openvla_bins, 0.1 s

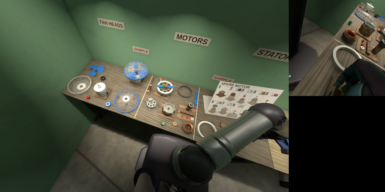R 660 312 740, -6 66 75, -95 -27 17, 11, tips 15 29 124, 15 65 125, 7 45 62, -10 43 56, -22 41 51. Base. Camera 873, 0 -52 -85

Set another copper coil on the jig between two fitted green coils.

129 126 129 128 128 128 0 128 128 128 128 128 128 128 128 128 128 128 128 128 128 128 128 128 128
